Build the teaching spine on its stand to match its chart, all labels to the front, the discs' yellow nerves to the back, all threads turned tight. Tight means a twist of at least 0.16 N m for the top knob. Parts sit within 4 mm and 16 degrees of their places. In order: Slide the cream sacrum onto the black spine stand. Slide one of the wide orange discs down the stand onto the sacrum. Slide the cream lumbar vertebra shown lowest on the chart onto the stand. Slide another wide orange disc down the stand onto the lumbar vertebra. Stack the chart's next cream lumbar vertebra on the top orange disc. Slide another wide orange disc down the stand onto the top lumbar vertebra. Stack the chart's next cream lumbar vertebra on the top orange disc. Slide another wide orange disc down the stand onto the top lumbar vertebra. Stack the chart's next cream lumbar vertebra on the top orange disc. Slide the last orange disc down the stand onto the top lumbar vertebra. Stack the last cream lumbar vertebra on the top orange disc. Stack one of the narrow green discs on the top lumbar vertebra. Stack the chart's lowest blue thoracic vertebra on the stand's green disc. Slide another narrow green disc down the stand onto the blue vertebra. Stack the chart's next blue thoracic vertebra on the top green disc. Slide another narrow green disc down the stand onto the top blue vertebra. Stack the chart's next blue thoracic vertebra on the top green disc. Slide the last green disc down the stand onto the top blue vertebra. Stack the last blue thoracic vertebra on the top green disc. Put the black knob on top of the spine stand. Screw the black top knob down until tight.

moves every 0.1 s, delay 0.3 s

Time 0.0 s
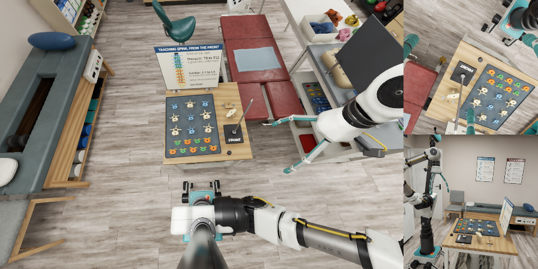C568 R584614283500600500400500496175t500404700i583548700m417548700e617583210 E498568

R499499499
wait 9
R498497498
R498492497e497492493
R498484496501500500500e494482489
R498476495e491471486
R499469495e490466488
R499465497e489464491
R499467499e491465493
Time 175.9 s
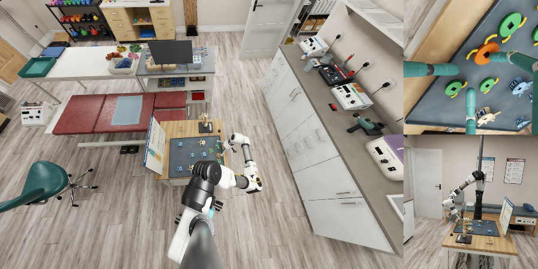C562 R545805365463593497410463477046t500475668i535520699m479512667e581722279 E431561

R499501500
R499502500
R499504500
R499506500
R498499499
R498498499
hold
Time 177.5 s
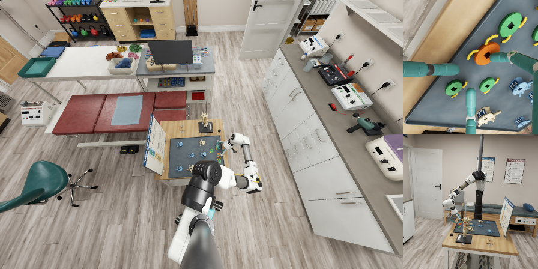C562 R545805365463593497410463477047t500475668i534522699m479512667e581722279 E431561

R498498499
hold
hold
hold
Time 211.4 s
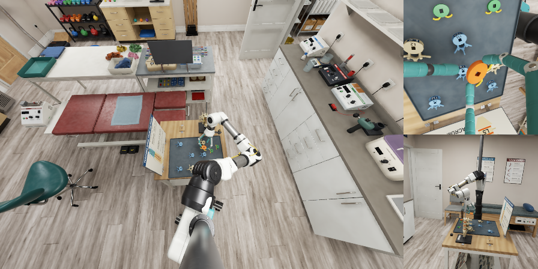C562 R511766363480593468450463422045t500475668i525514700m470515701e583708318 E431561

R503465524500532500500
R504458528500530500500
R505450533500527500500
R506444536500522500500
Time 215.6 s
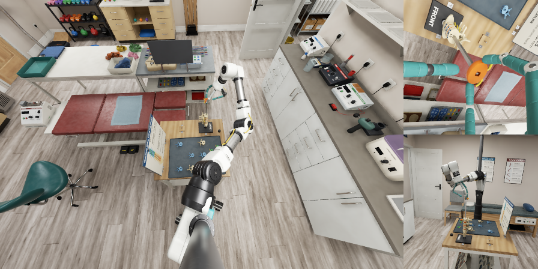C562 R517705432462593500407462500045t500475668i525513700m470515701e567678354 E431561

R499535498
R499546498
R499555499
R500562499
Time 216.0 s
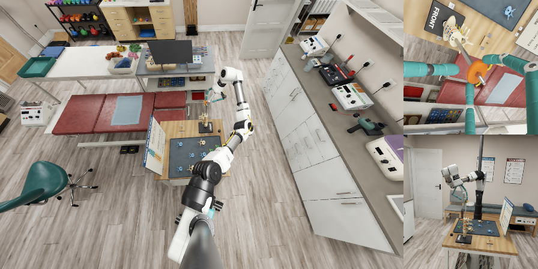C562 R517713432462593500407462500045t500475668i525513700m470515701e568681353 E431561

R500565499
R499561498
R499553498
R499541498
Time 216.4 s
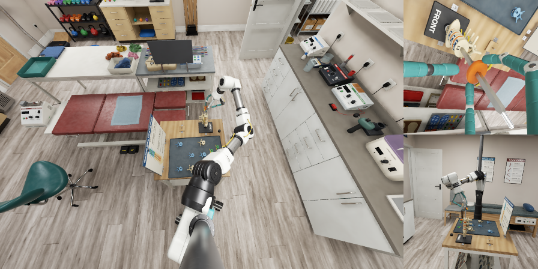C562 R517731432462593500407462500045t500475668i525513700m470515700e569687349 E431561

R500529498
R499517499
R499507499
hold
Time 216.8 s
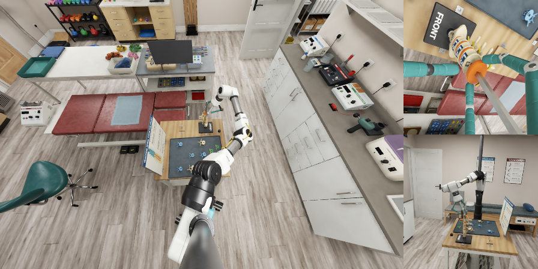C562 R517748432462592500408462500045t500475668i525513700m470515701e569693346 E431561

hold
Ri505503500m495503500
hold
Ri505503500m495503500
Ri505503500m497502500
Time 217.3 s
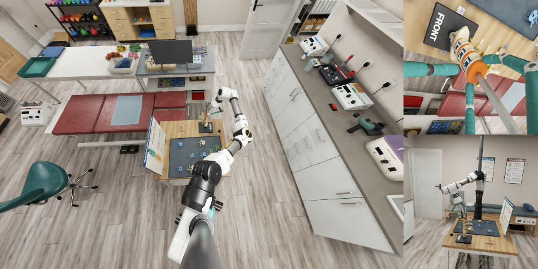C562 R517751432462592500408462499045t500475668i525513700m470515700e569695346 E431561

Ri504503500m499502500
Ri503503499m500501499
Rm501501499
Ri501501500
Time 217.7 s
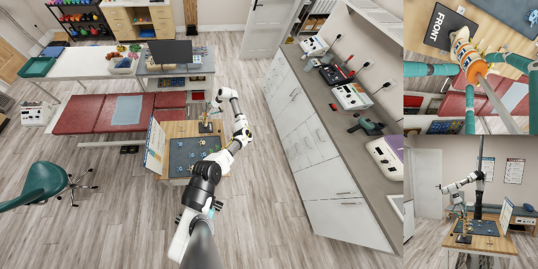C562 R517751432462592500408462500054t500475668i531517700m465518700e569695346 E431561

Rm500501500
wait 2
R509497499
R520496498
R532494494
R538495486
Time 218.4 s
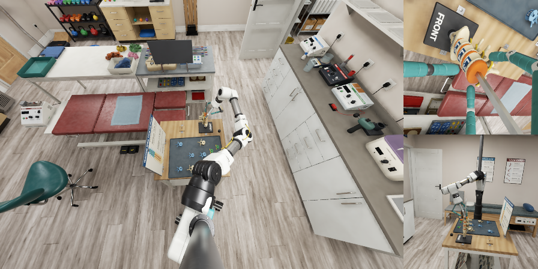C562 R517751432462592500408462500057t500475668i535520700m465520700e569695346 E431561

R534496470e519508475
R526500453e524516462
R514507439e525523451
R505516434500501500500e522526447
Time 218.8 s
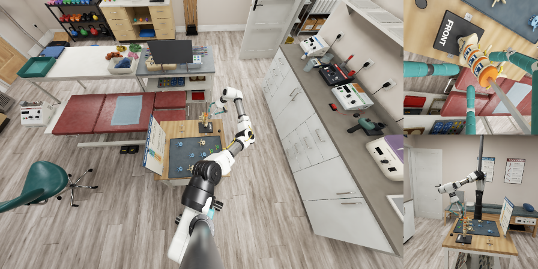C562 R527750430462592500408462500057t500475668i535520700m465520700e572694343 E431561

R493528439500502500500e514529450
R484540447499503500500
R475550457499504500500
R471555464499505500500
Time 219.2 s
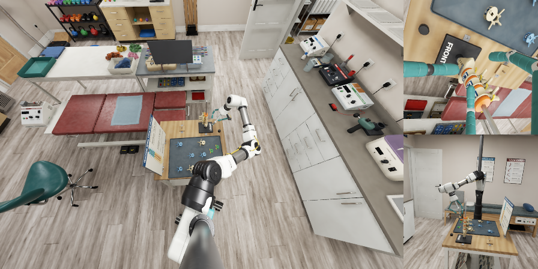C562 R532753412462593501407462500057t500475668i535520700m465520700e581701328 E431561

R468558469499505500500
R468558471499505500500
R469556472500505500500e483530477
R471553473500505500500
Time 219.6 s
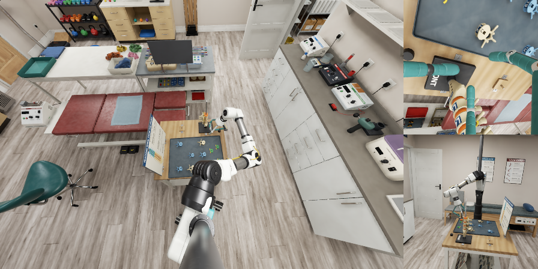C562 R525769399463593502407463505057t500475668i535520700m465520700e582710314 E431561

R475545477500505500500
R480535481
R487521488
hold
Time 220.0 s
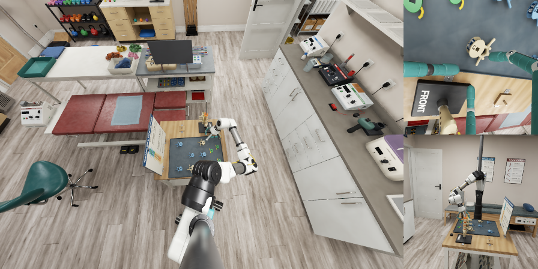C562 R516788390463593504408463510057t500475668i535520700m465520700e578720305 E431561

hold
R499500499
hold
hold
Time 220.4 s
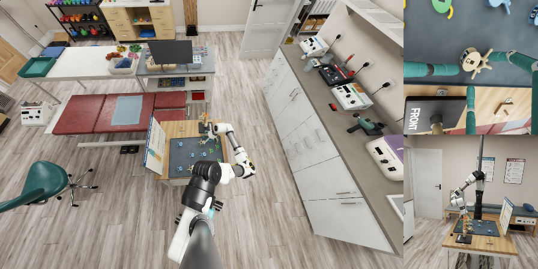C562 R512795387463593505408463512057t500475668i535520700m465520700e576724301 E431561

R500507499500501500500
R500515499
R500522498
R500524499
R500522499
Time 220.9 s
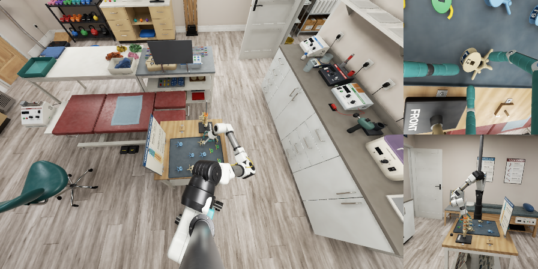C562 R512796387463593505408463512057t500475668i535520700m465520700e576724301 E431561

R499518499
R499511499
hold
hold
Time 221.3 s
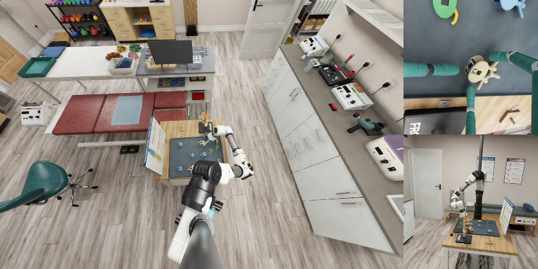C562 R512804387463593505408462513057t500475668i535520700m465520700e574726300 E431561

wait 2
Ri489494500m510494500
hold
Ri491495500m510494500
Ri493497499m507496499
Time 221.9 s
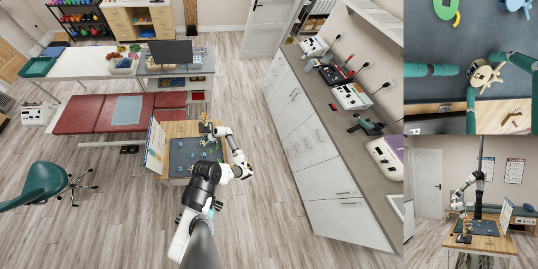C562 R512806387463593505408463513057t500475668i535520700m465520700e573727300 E431561

Ri489496498m512495498
Ri485495497m514495498
Ri484495496m515496497
Ri483497496m517497496
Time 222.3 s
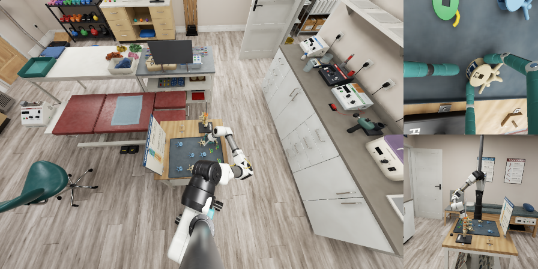C562 R512806387463593505408462513045t500475668i527514700m472514700e573727300 E431561

Ri482498496m518499496
hold
hold
R499490499
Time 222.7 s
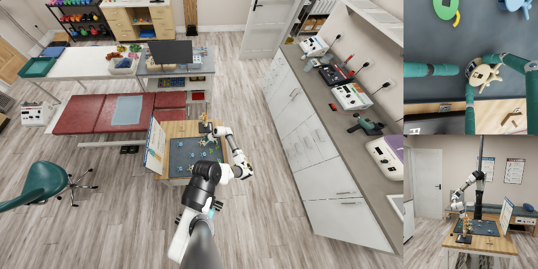C562 R512806387463593505408462513043t500475668i527513700m473514700e573727300 E431561

R499479500
R499463501
R499451503500499500500e510488509
R500441506e511485515
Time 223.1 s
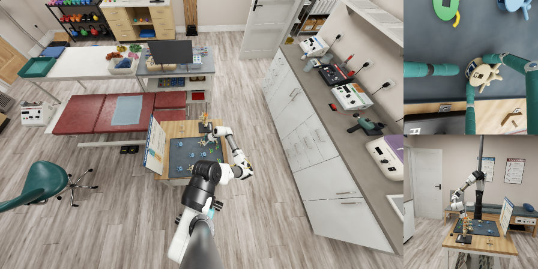C562 R512805386463593505408463513044t500475668i527513700m473514700e573727300 E431561

R501435509500498500500e511482520
R502432513500497500500
R502431515500496500500
R503431516500496500500
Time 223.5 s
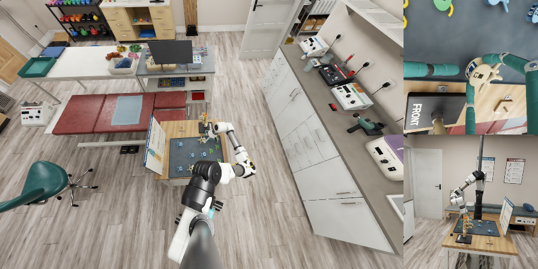C562 R512790388463593505408463512044t500475668i527513700m473515700e576723302 E431561

R503431516500496500500
R503431516500496500500
R502431516499496500500
R502431516499497500500
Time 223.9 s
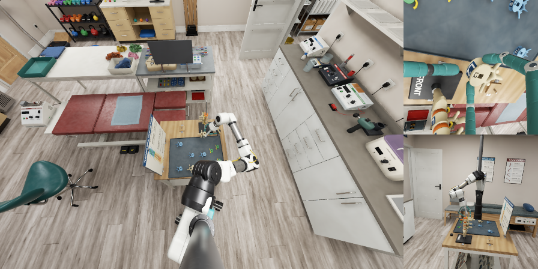C562 R514768393463593504408463509044t500475668i527513700m473515700e580716310 E431561

R502430517500497500500
R503430516500497500500e496472536
R502430516500496500500
R502431516500496500500
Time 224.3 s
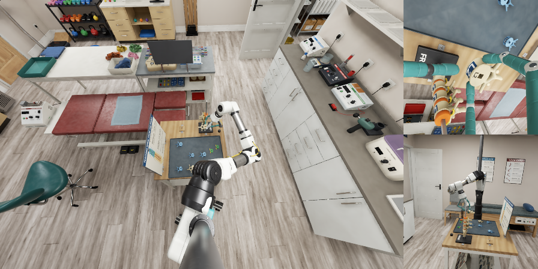C562 R515746398463593502407463505044t500475668i527513700m473515700e582707320 E431561

R502431517500496500500
R502432518500496500500
R502434522500496500500
R502442532500496500500
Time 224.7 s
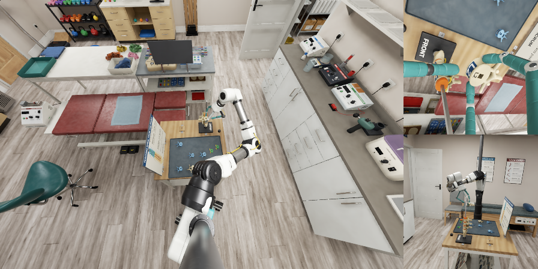C562 R516724404463593501407462502044t500475668i527513700m473515700e581697331 E431561

R501452544
R501468552500497499500
R500482554
R499492547501498499500
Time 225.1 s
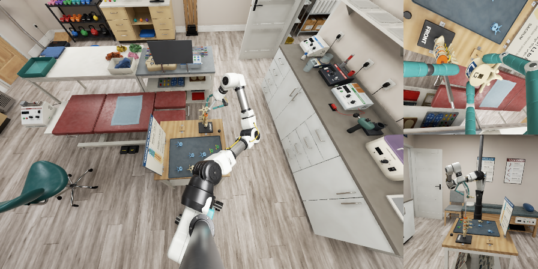C562 R517704412462593499408462497044t500475668i527513700m473515700e577686343 E431561

R499497537
R499499523501499500500
hold
hold
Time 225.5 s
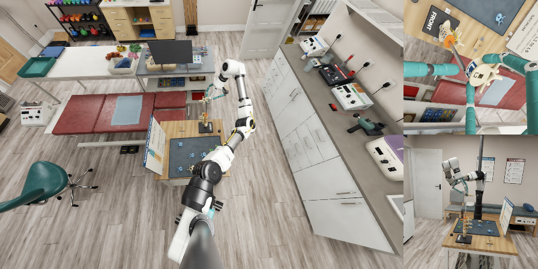C562 R517698428462593497408462495044t500475668i527513700m473515700e569674354 E431561

hold
hold
hold
R499501498501501500500
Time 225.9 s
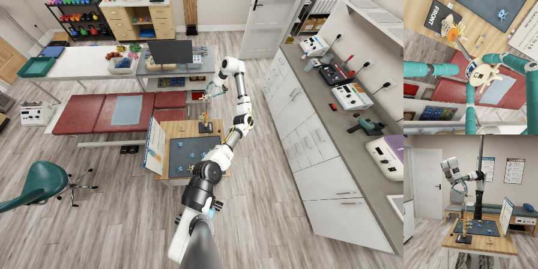C562 R517698433462593497408462494044t500475668i527513700m473515700e565671357 E431561

R499503498501502500500
R499505497500503501500
R499506497500503501500
R498506497500503501500
R498506498
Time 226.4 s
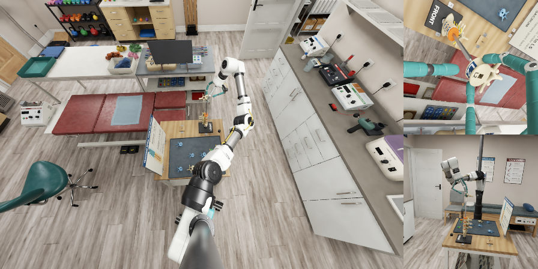C562 R517698433462593498408462495044t500475668i527513700m473515700e566672356 E431561

R499506498
R499506498
R499506498
R499504498
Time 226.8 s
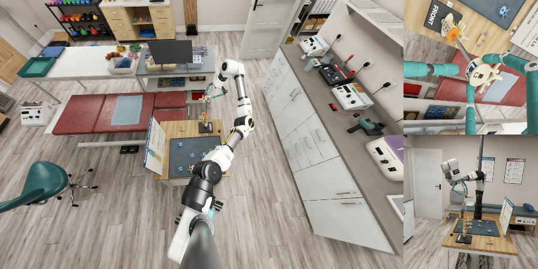C562 R517701433462592499408462498044t500475668i527513700m473515700e567674355 E431561

hold
hold
hold
hold
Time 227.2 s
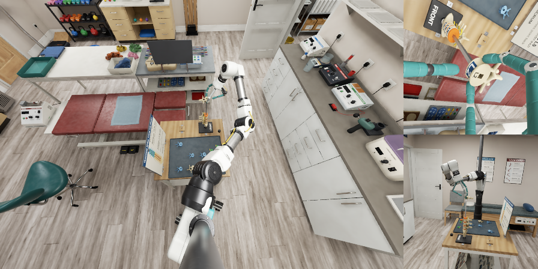C562 R517703433461592499408461498044t500475668i527513700m473515700e568675355 E431561

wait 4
R499505498
R499511498
R499517498
R500520498
R500525498
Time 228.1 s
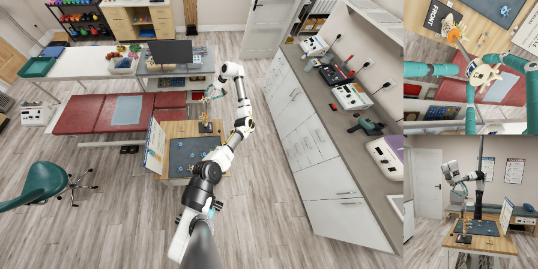C562 R517704433461592499408461498044t500475668i527513700m473515700e568675354 E431561

R499532499
R499543499
R499552499
R499559498
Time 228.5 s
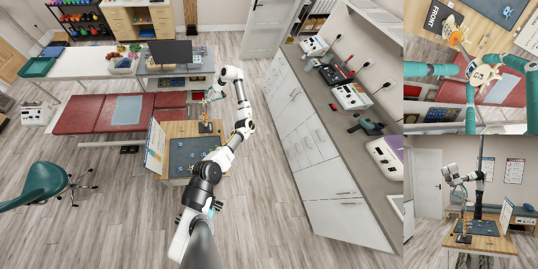C562 R517710432461592499408461498044t500475668i527513700m473514700e569677353 E431561

R499561498
R499557498
R499550498
R499539498
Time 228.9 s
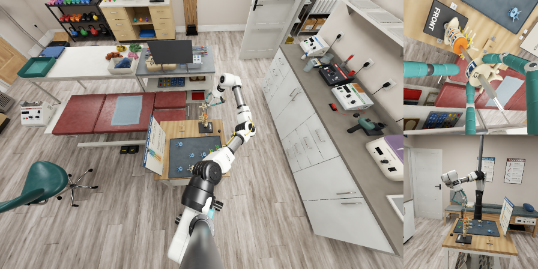C562 R517726433462592499408462498044t500475668i527513700m473515700e570683350 E431561

R499528498
R499515499
hold
hold
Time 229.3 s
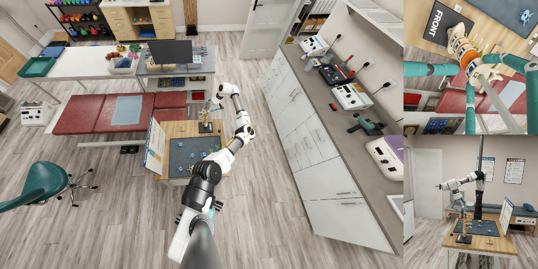C562 R517743432461592499408461498044t500475668i526513700m473515700e571689347 E431561

R499500498
hold
R499499498
Ri510506500m490506500
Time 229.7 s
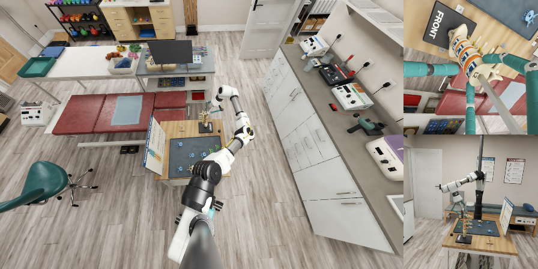C562 R517748433461592499408461498044t500475668i527513700m473515700e570690347 E431561

Ri511506500m489506500
Ri511506500m489507500
Ri506504500
Ri500501500m500500499
Ri498501500m503499500
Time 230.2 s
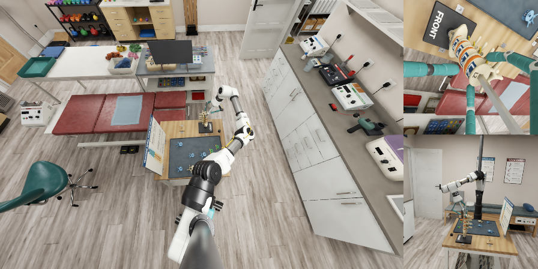C562 R517748432461592499408461498057t500475668i535518700m465520700e570690346 E431561

Ri497500500m503499500
Rm502499500
hold
hold
R509497499
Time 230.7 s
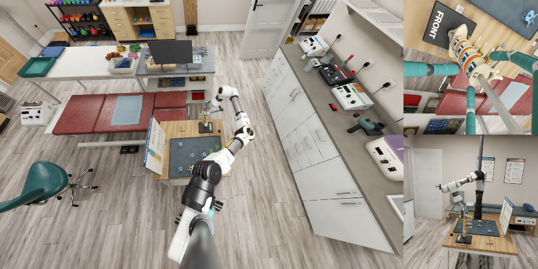C562 R517748433461592499408461498058t500475668i536520700m465520700e571690346 E431561

R519496499
R532495494
R538494487
R534496469
R526499453
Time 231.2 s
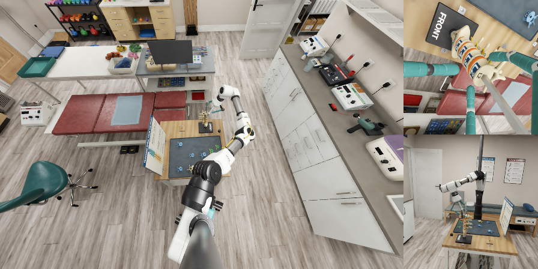C562 R520747433461592499408461498057t500475668i535520700m465520700e571690346 E431561

R518504438e528521452
R513508432
R511515430499499500500
R510521432499498500500e518523444
